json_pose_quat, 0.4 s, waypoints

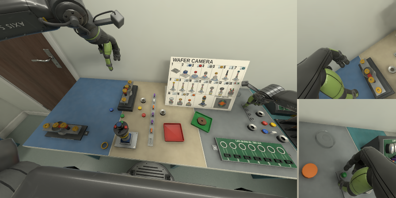R 544 -591 24, 2 -3 -100, 65 -76 4, 13, tips 15 27 125, 15 67 126, 7 43 74, -9 40 66, -22 39 60. L 482 198 313, 0 0 -100, -100 1 0, 63, tips 15 -7 125, 24 -85 126, 6 -86 126, -10 -41 66, -22 -39 60. Base. Head 6 50. Camera 99 6 546, 63 6 -77, 10 -99 0
{"right": {"position": [0.544, -0.591, 0.024], "rotation": [0.018, 0.938, 0.347, 0.006], "gripper": 0.013, "thumb": [0.015, 0.027, 0.125], "index": [0.015, 0.067, 0.126], "middle": [0.007, 0.043, 0.074], "ring": [-0.009, 0.040, 0.066], "little": [-0.022, 0.039, 0.060]}, "left": {"position": [0.482, 0.198, 0.313], "rotation": [0.001, 0.705, -0.709, -0.002], "gripper": 0.063, "thumb": [0.015, -0.007, 0.125], "index": [0.024, -0.085, 0.126], "middle": [0.006, -0.086, 0.126], "ring": [-0.010, -0.041, 0.066], "little": [-0.022, -0.039, 0.060]}, "base": [0.000, 0.000, 0.000], "head": [0.101, 0.880]}

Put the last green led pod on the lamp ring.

{"right": {"position": [0.545, -0.593, 0.023], "gripper": 0.001, "thumb": [0.015, 0.036, 0.125], "index": [0.016, 0.057, 0.126], "little": [-0.021, 0.039, 0.060]}, "left": {"rotation": [0.001, 0.705, -0.709, -0.001], "ring": [-0.010, -0.040, 0.065]}}
